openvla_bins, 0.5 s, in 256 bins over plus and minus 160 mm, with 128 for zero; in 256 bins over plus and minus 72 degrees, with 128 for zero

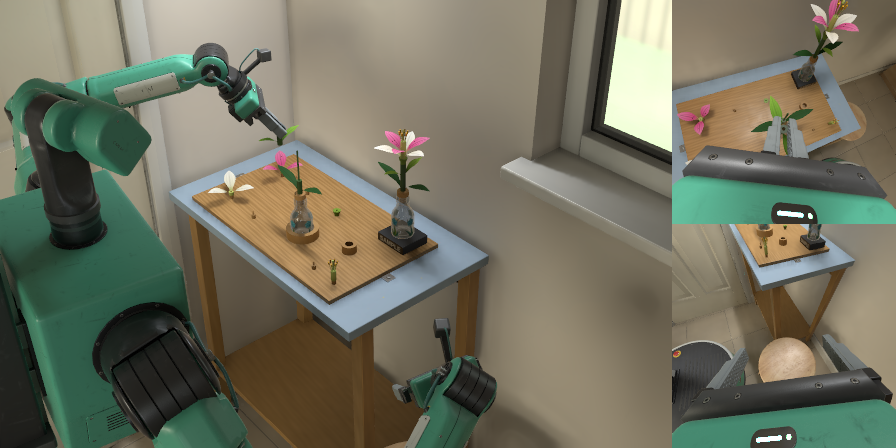R 161 264 1596, -16 9 98, 92 -36 19, 110. L -121 -202 1984, 64 58 50, 15 55 -82, 10. Base. Camera 1209, -3 -83 -56

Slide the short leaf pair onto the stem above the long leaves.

128 128 128 128 128 128 255 154 133 128 128 128 128 1 128 128 128
